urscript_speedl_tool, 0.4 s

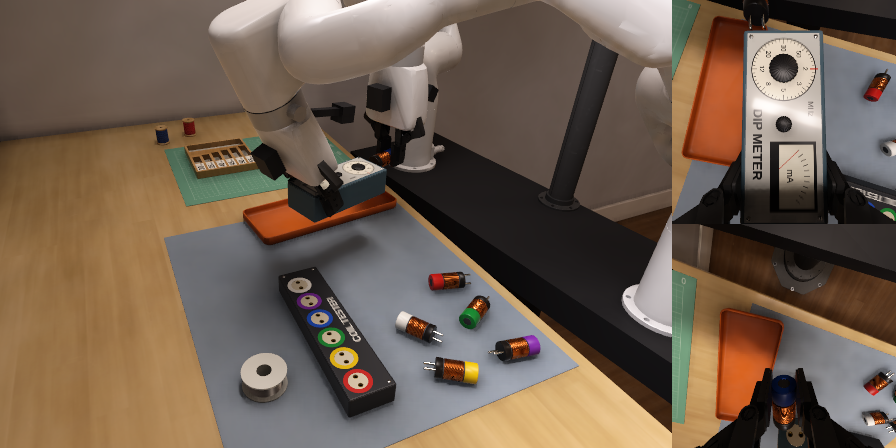R 105 341 801, 0 100 0, 71 0 -71, 23. L -22 349 648, 31 91 27, 66 0 -75, 65. Camera 475, 1 53 85, 100 -2 0

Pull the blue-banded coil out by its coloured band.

speedl(in_tool([0.004, -0.073, 0.037, 0.00, 0.00, 0.00]), a=5) # right
rq_move(254) # right
speedl(in_tool([0.022, 0.008, 0.052, -0.26, 0.00, 0.56]), a=5) # left
rq_move(99) # left
